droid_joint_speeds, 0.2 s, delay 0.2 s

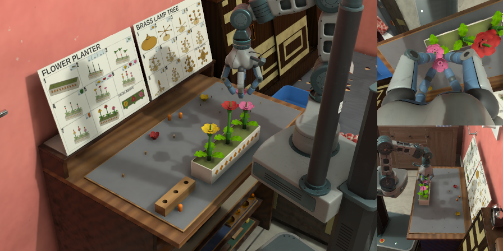R joints 63 -90 0 120 -8 65 -5, 374 2 229, -10 1 -100, 77 63 -7, 37, tips 0 -27 157, 28 0 158, 0 29 158, -28 0 158. Torso joints 584. Camera -588 1130 1089, 61 -56 -57, -67 -74 1

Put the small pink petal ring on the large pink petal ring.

[0.01, -0.01, -0.02, 0.03, 0.00, -0.01, 0.00, 0.80, 0.000, 0.000, 0.000, 0.000, 0.000, 0.000, 0.000, 0.000, 0.000, 0.000, 0.000, 0.000, 0.000]
